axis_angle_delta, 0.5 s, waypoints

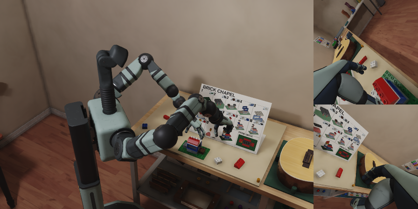R 513 -271 333, 0 0 -100, 100 8 -1, 45, tips 12 10 104, 19 68 105, 5 68 105, -8 34 55. L 491 -39 146, 4 2 -100, -61 79 -1, 81, tips 13 9 104, 20 -88 105, 5 -87 106, -8 -35 51. Base. Camera -155 -1275 1335, 27 77 -58, 94 -34 -2

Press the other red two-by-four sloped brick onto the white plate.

right position: 0.0 0.0 0.0; gripper: 4.5; thumb: 0.0 0.0 0.0; index: 0.0 0.1 0.0; middle: 0.0 0.1 0.0; ring: 0.0 0.0 -0.1
left position: -0.2 0.5 1.9; rotation: 0.21 0.97 0.11 0.2; thumb: 0.0 -0.2 0.1; index: 0.0 -0.1 0.0; middle: 0.0 0.2 0.0; ring: 0.0 0.1 0.4
base: 0.0 0.0 0.0
